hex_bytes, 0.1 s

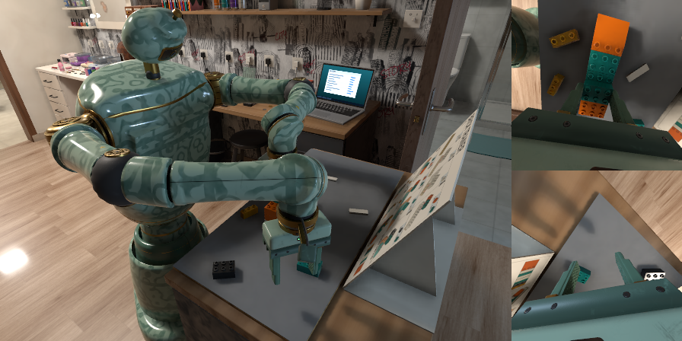R 53 471 408, -1 100 0, -96 -1 -28, 66. L 46 472 633, 0 100 1, 82 0 -58, 47. Base. Camera 544, -2 51 86, 100 5 0

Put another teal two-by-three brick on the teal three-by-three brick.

8008008008008008006788007FF7C67F97FC800AAA800800800
